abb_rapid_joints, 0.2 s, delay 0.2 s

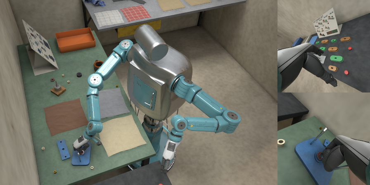R joints 79 0 -105 52 44 -67 97, 614 -48 32, 1 0 -100, 90 -43 1, 0, tips 21 44 80, 18 45 124, 6 43 75. L joints 119 93 -101 131 64 -84 65, 399 430 283, 0 0 -100, -88 -47 0, 96, tips 15 12 123, 21 -106 124, 4 -106 125. Torso joints 345. Base. Camera 996 785 1512, -49 -47 -73, -72 70 3
T_ROB_R: MoveAbsJ [78.7,-0.1,-104.7,52.2,44.1,-67.3,96.7], vmax, fine, tool0;
T_ROB_R: g_MoveTo 0.0;
T_ROB_R: Set_thumb [21.1,43.6,80.4];
T_ROB_R: Set_index [17.7,45.1,123.5];
T_ROB_R: Set_middle [5.8,43.2,74.7];
T_ROB_L: MoveAbsJ [118.9,92.9,-100.9,130.8,63.6,-84.5,65.3], vmax, fine, tool0;
T_ROB_L: g_MoveTo 96.0;
T_ROB_L: Set_thumb [15.2,12.0,123.1];
T_ROB_L: Set_index [21.2,-105.7,124.2];
T_ROB_L: Set_middle [4.1,-106.2,125.3];
Set_torso [344.7];
Set_base [0.0,0.0,0.0];

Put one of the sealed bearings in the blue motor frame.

T_ROB_R: MoveAbsJ [79.5,0.6,-104.1,54.5,44.6,-68.9,96.7], vmax, fine, tool0;
T_ROB_R: Set_thumb [21.1,43.9,80.4];
T_ROB_R: Set_index [16.7,51.1,125.5];
T_ROB_R: Set_middle [5.8,43.2,74.6];
T_ROB_L: MoveAbsJ [119.0,92.9,-100.8,130.8,63.6,-84.5,65.2], vmax, fine, tool0;
Set_base [-0.1,-0.1,0.0];
